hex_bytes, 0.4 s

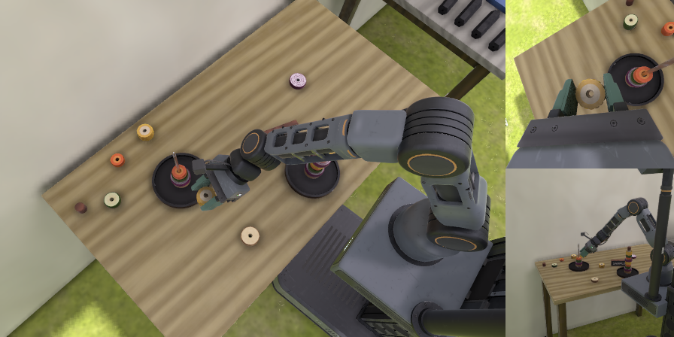R -44 838 255, -65 68 -34, -45 2 89, 43. Base. Camera 1000, 8 93 36, 100 -8 0

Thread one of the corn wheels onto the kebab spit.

994BB25C469D7D391CB1B800800800
